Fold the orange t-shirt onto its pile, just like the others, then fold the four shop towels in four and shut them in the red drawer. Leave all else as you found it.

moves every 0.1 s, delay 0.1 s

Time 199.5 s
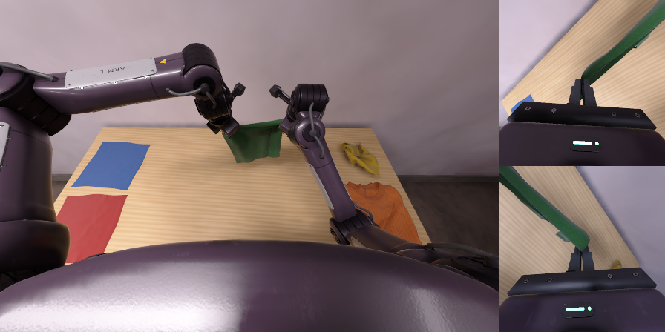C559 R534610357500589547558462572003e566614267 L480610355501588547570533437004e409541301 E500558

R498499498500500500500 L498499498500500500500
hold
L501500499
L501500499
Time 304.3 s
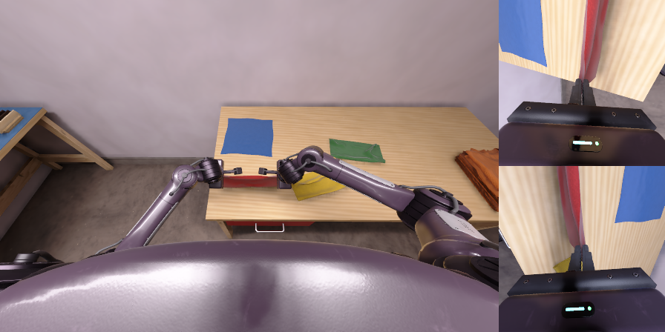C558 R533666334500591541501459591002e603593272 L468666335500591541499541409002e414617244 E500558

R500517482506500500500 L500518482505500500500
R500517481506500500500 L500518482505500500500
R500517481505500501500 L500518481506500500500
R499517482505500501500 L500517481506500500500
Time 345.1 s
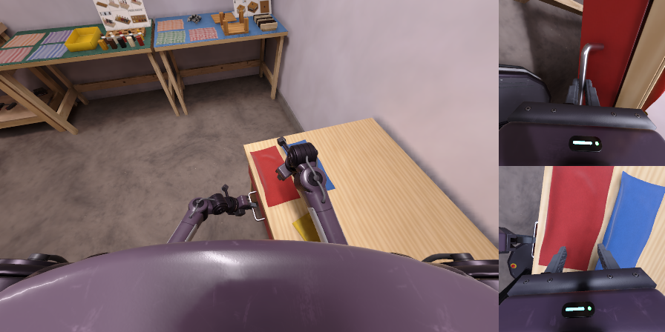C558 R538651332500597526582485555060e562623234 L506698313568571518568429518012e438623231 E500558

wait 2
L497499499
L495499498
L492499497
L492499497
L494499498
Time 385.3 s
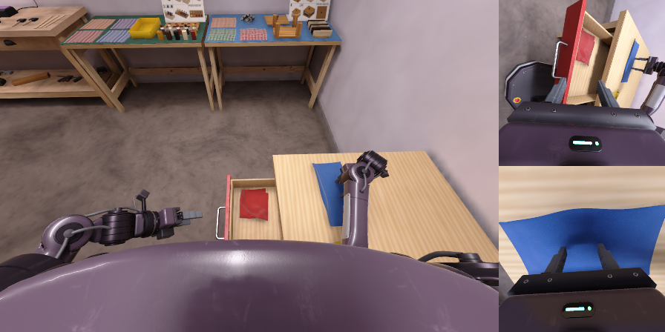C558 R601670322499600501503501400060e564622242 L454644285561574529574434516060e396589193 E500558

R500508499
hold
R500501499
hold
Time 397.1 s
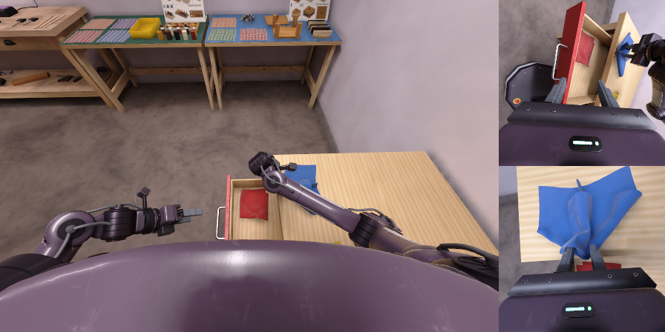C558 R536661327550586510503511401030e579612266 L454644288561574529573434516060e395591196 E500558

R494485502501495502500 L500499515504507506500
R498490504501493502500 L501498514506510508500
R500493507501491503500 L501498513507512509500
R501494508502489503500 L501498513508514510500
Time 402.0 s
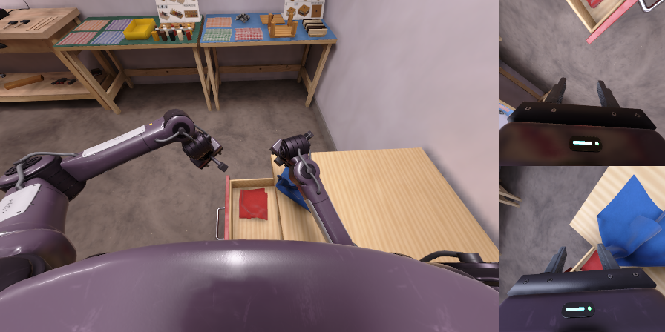C558 R532644346499590544570532437060e566622242 L462644346500591541429529435060e395576284 E500558

B495530449
B494535440
B494539433
B494542428
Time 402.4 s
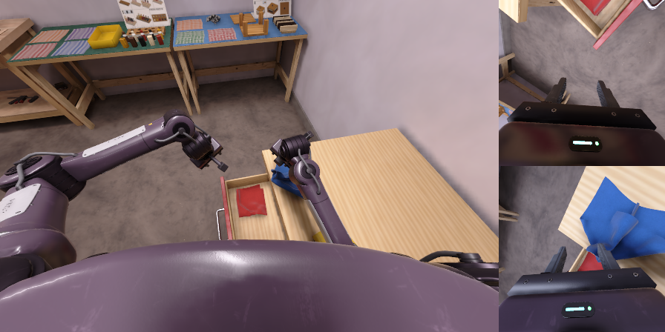C558 R533644346500590544571532437060e567622244 L462644346500591541429529435060e396576283 E500558

B494544425
B493544424
B493543426
B494542429
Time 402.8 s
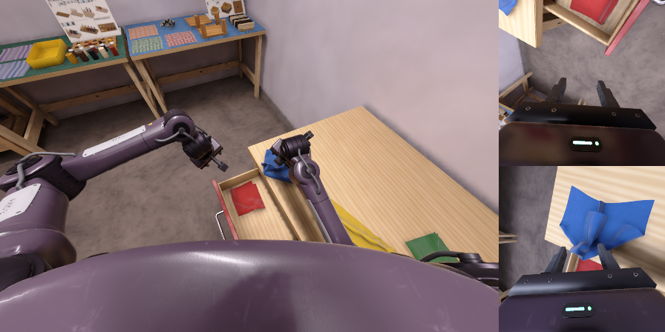C558 R533644346500590544571532437060e568622244 L463644346500591540429529435060e396576283 E500558

B495539434
B495534441
B495529450
B496523460
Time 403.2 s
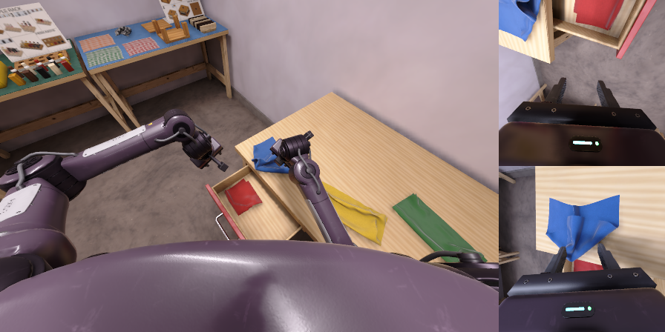C558 R533644346500590544571531437060e568622243 L463644346500591540429529435060e397576284 E500558

B497516471
B498509484
B500504493
R501500499 B502506492
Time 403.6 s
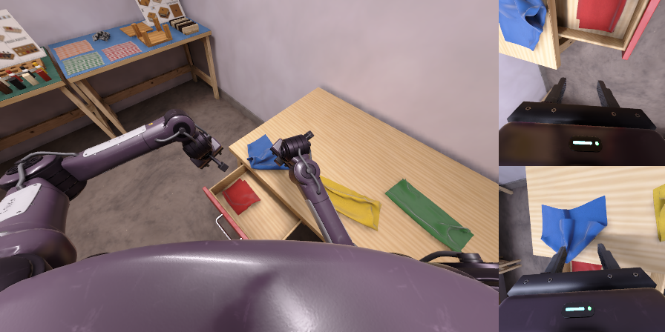C558 R533644346500590544571532437060e567622242 L463644346500591541429529435060e397576285 E500558

B506513483
B510521471
B514529460
B517535451
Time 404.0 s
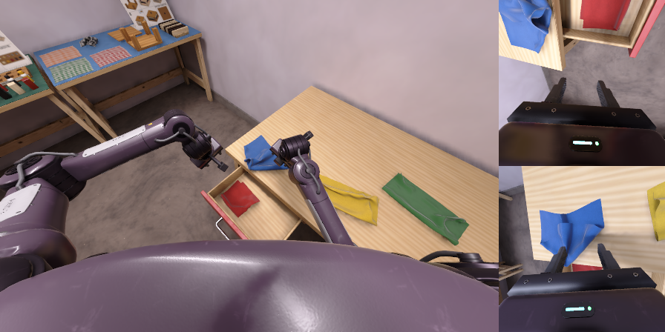C558 R532644346499590544570532437060e566622243 L462644346500591541429529435060e395576283 E500558

B521541443
B524545436
B526549430
B527552426
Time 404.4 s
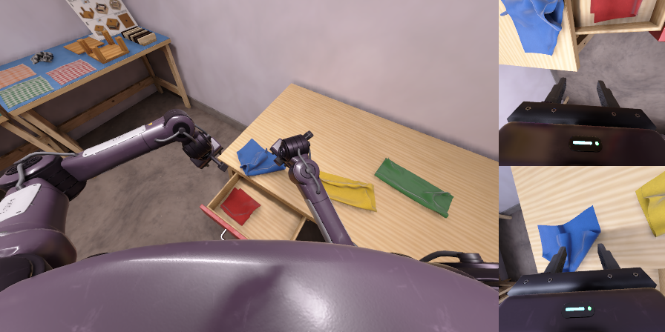C558 R533644346500590544571532437060e568622243 L462644346500591541429529435060e397576282 E500558

B528554423
B529554422
B529554422
B528553425
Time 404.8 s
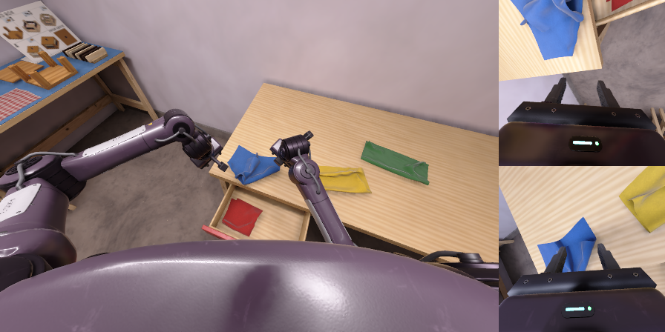C558 R533644346500590544571532437060e569622243 L463644346500591541429529435060e397576281 E500558

B527551429
B525547434
B522542440
B518537447
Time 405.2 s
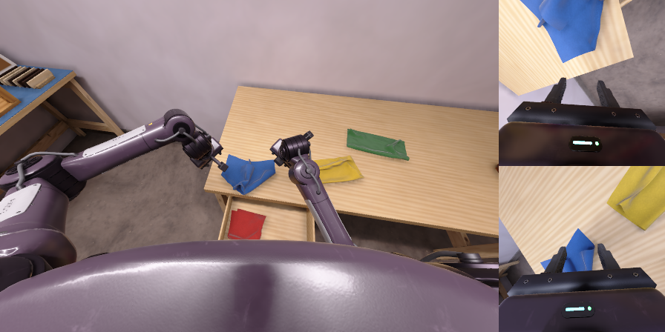C558 R533644346500590544571531437060e569622242 L463644346500591540429529435060e398576282 E500558

B515531455
B512524465
B508517476
B504510487
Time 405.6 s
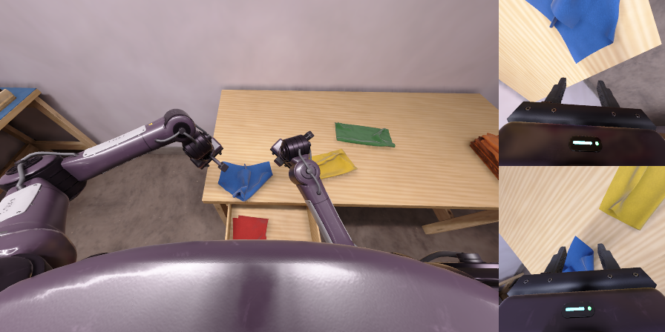C559 R533644345500590544571532437060e567622241 L463644346500591540429529435060e397576284 E500558

hold
hold
hold
hold
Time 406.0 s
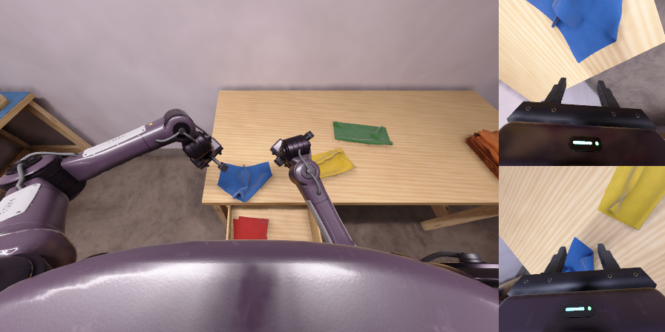C558 R533644345500590544570532437060e566622241 L463644346500591541429529435060e396576285 E500558

hold
hold
hold
hold
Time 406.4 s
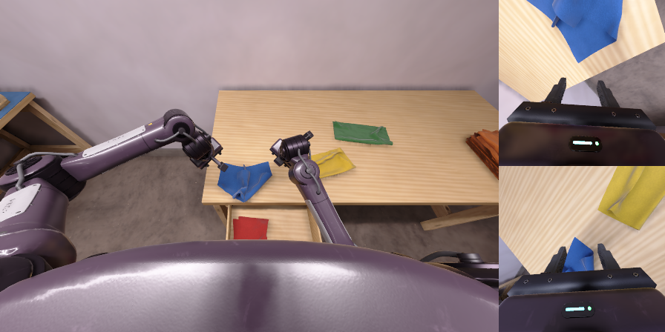C558 R533644346500590544571531436060e566622241 L462644346500591540429529435060e396576285 E500558

hold
hold
R492511503495498499494 L506511503496501500494
R484523506491495498500 L511523506491503501500
R481528509489494498500 L513529508489504501500
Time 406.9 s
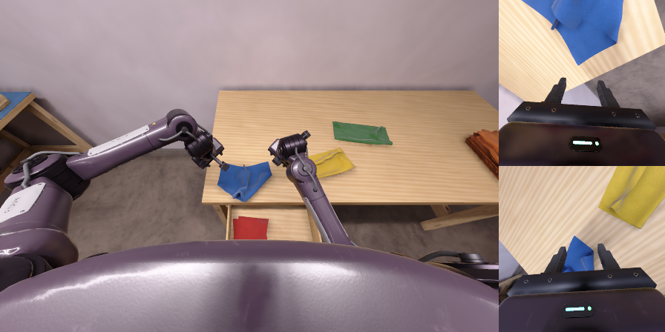C558 R530647347500592540572528437060e565622244 L464647347501593536429526435060e397577287 E500558

R482528508488495498500 L513527508490503501500
R482526507489495498500 L512526506490503501500
R483525505489494498500 L512525505490503501500
R487523505489494499500 L510523504490503501500
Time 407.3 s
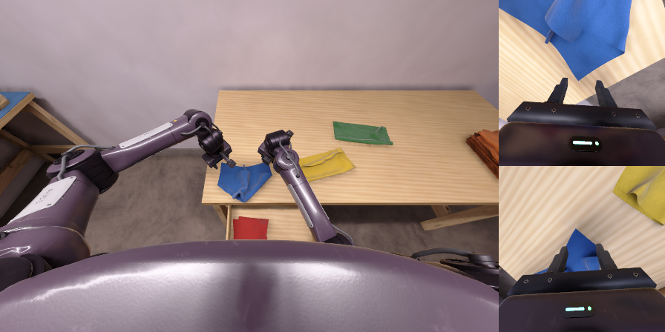C559 R523658350500597525577516439054e556621252 L469658350500597523425515435054e409580292 E500558

R491520505489495500500 L507520503490503501500
R496517503489496500500 L503516503491503500500
R499514501490497499500 L501513502491503500500
R500511499493498500500 L500511500494502500500
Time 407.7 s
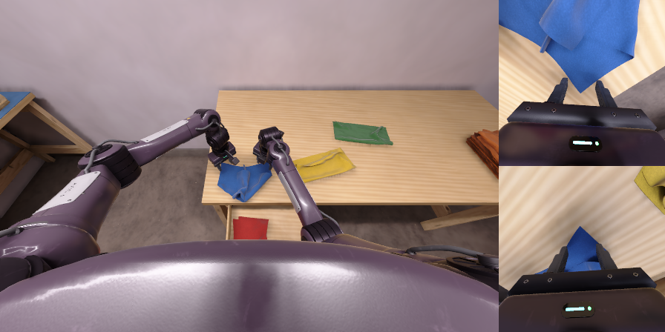C559 R519668352500600508582505443054e548617262 L472668352500600507422505437054e420582297 E500558

R500508499496498500500 L501509499497501500500
R501507499 L500508498
R501506499500500500500 L500506498
R501504499 L500504498500500500500
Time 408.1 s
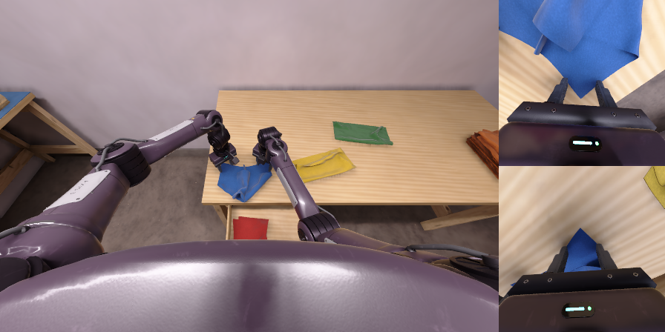C559 R518673353500600500584500445054e546615266 L472673352500600500421500439054e426582298 E500558

hold
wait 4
R500501499500500500490 L500501499500500500490
R500501499500500500490 L500501499500500500490
R501501499500500500490 L500501499500499500490
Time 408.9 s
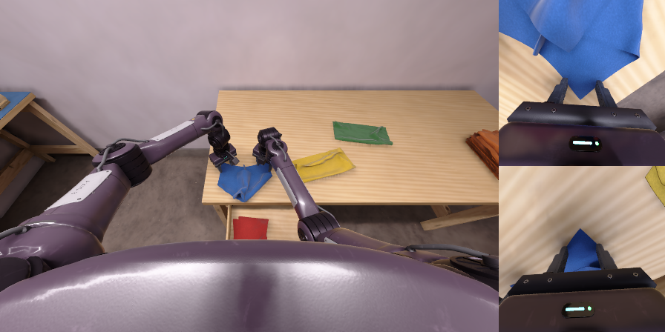C558 R518673353500600500584500445054e546615266 L472673353500600500421500439054e426582299 E500558

hold
hold
hold
R500501498500500500493 L500501499500500500494
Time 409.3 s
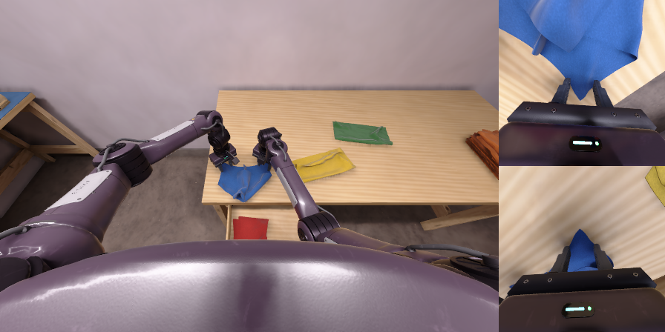C558 R518673353500600500584500445045e546615266 L472673353500600500421500439044e426582299 E500558

hold
R500501498500500500492 L501501498500500500490
R500501497 L501501498500500500490
R500501497500500500492 L501501497500500500490
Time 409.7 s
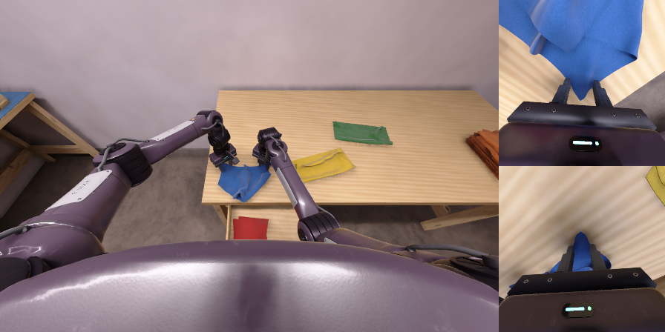C558 R518673353500600500584500445030e546615266 L472673352500600500421500439036e426582299 E500558

R500501497 L501500497500500500490
R500501497500500500492 L501501497500500500490
R500501497 L500501498500499500490
R500501497500500500494 L500501498500499500490
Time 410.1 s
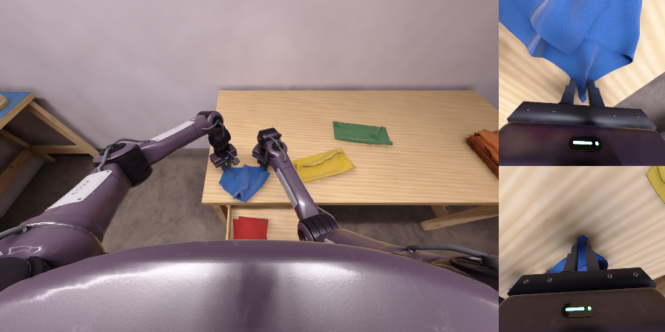C558 R518673352500600500584500445014e546615265 L473673352500600500421500439016e426583299 E500558

R500501497 L500501498500500501494
R500501497500500500495 L501501497500500501493
hold
R500501497 L501501497500500500495
